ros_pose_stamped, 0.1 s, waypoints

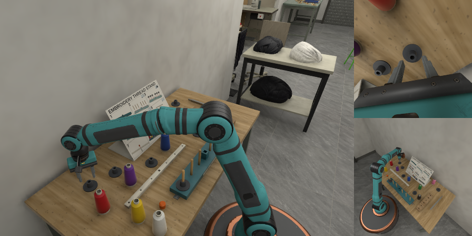R 805 272 66, 0 0 -100, 59 81 0, 46. Base. Camera 127 733 883, 37 -74 -57, -89 -45 1
pose: {position: {x: 0.8053, y: 0.2724, z: 0.0658}, orientation: {x: 0.310, y: 0.951, z: 0.002, w: 0.001}}
gripper: {position: 0.0463}
base: {forward: 0.0000, left: 0.0000, turn_left: 0.000}

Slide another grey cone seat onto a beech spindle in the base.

pose: {position: {x: 0.8047, y: 0.2722, z: 0.0629}, orientation: {x: 0.310, y: 0.951, z: 0.002, w: 0.001}}
gripper: {position: 0.0454}
base: {forward: -0.0001, left: -0.0004, turn_left: 0.000}
